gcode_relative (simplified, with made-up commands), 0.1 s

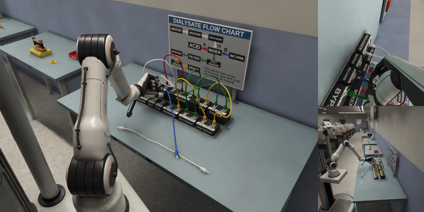R 625 456 102, 89 -24 -38, 27 96 1, 0, tips 26 56 155, 27 75 157, 9 63 89, -15 61 79, -31 60 72. Base. Camera -34 -521 836, 44 69 -57, 82 -56 -5

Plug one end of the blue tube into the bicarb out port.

G91 G1 X-0.3 Y-0.4 Z-3.9 A0.0 B-0.2 C0.0 S0.0
